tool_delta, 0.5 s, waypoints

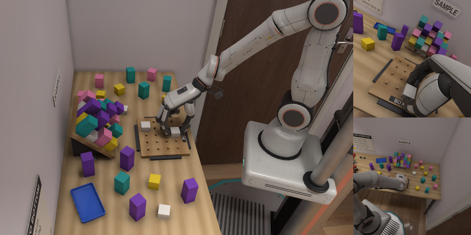R 96 849 899, 1 98 -18, -99 -2 -16, 42, tips 21 33 177, 34 96 178, 9 97 178, -14 61 79, -31 59 72. Base. Camera 892, 8 66 75, 99 -12 0

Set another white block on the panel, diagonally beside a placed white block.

R494507467500500501505t500499500i500504500m500503500r500496509l500497510 B500500500
